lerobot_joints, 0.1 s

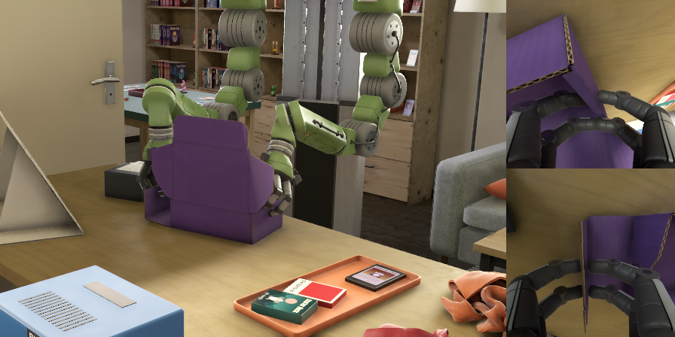R joints 5 -3 50 67 118 153 28, 512 -222 808, 1 4 -100, 10 99 4, 4, tips 19 -16 130, 18 4 129, -18 4 129, -18 -16 129. L joints -21 -20 49 84 143 93 55, 555 59 816, 59 -5 -80, 39 89 23, 8, tips 19 14 132, 18 -10 125, -18 2 127, -18 13 127. Torso joints 633. Base. Camera 1928 592 1283, -90 -36 -24, -38 92 2
{"right_j1.pos": 4.6, "right_j2.pos": -2.8, "right_j3.pos": 50.1, "right_j4.pos": 67.4, "right_j5.pos": 118.5, "right_j6.pos": 152.8, "right_j7.pos": 27.8, "right_grip.pos": 3, "right_thumb_x.pos": 18.7, "right_thumb_y.pos": -15.8, "right_thumb_z.pos": 129.7, "right_index_x.pos": 18.4, "right_index_y.pos": 4.2, "right_index_z.pos": 128.5, "right_middle_x.pos": -18.4, "right_middle_y.pos": 4.1, "right_middle_z.pos": 128.6, "right_ring_x.pos": -18.4, "right_ring_y.pos": -16.1, "right_ring_z.pos": 129.4, "left_j1.pos": -21.0, "left_j2.pos": -20.2, "left_j3.pos": 49.1, "left_j4.pos": 84.0, "left_j5.pos": 142.7, "left_j6.pos": 92.7, "left_j7.pos": 54.6, "left_grip.pos": 7, "left_thumb_x.pos": 18.9, "left_thumb_y.pos": 14.1, "left_thumb_z.pos": 131.7, "left_index_x.pos": 18.4, "left_index_y.pos": -10.4, "left_index_z.pos": 125.3, "left_middle_x.pos": -18.4, "left_middle_y.pos": 1.8, "left_middle_z.pos": 127.3, "left_ring_x.pos": -18.4, "left_ring_y.pos": 12.6, "left_ring_z.pos": 127.4, "t1.pos": 633.0, "forward.pos": 0.0, "left.pos": 0.0, "turn_left.pos": 0.0}

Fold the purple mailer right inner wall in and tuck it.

{"right_j1.pos": 2.8, "right_j2.pos": -3.9, "right_j3.pos": 56.2, "right_j4.pos": 64.1, "right_j5.pos": 112.6, "right_j6.pos": 157.0, "right_j7.pos": 25.2, "right_grip.pos": 0, "right_thumb_x.pos": 18.7, "right_thumb_y.pos": 0.2, "right_thumb_z.pos": 118.7, "right_index_x.pos": 18.4, "right_index_y.pos": -15.8, "right_index_z.pos": 111.5, "right_middle_x.pos": -18.4, "right_middle_y.pos": -15.9, "right_middle_z.pos": 111.6, "right_ring_x.pos": -18.4, "right_ring_y.pos": 6.9, "right_ring_z.pos": 113.4, "left_j1.pos": -20.9, "left_j2.pos": -19.7, "left_j3.pos": 48.2, "left_j4.pos": 83.0, "left_j5.pos": 143.6, "left_j6.pos": 92.0, "left_j7.pos": 54.8, "left_grip.pos": 0, "left_thumb_x.pos": 18.4, "left_thumb_y.pos": -2.5, "left_thumb_z.pos": 120.2, "left_index_x.pos": 18.4, "left_index_y.pos": 1.9, "left_index_z.pos": 118.6, "left_middle_x.pos": -18.4, "left_middle_y.pos": 17.4, "left_middle_z.pos": 116.4, "left_ring_x.pos": -18.4, "left_ring_y.pos": -5.8, "left_ring_z.pos": 118.4, "t1.pos": 632.4, "forward.pos": 0.0, "left.pos": 0.0, "turn_left.pos": 0.0}
